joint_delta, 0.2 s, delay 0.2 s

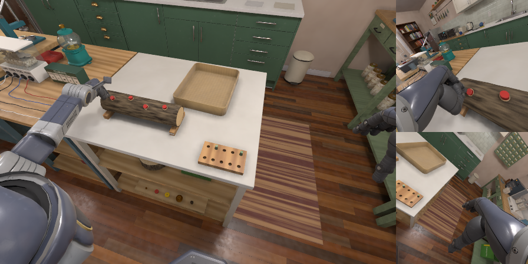R joints 72 90 -52 122 82 -98 46, 403 -257 364, 0 0 -100, 100 0 0, 96, tips 15 -12 123, 21 106 124, 4 106 125, -13 107 122, -28 104 102. L joints 68 65 -75 53 41 -30 45, 633 606 145, 44 -1 -90, -65 -69 -31, 0, tips 21 -44 80, 17 -48 125, 6 -44 75, -10 -41 66, -22 -38 60. Torso joints 633. Camera 108 22 670, 62 18 -77, 27 -96 0

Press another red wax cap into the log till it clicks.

R500499499500499500500500 L451539497512500386510500t500500500i499500500m500499500r500500500l500500500
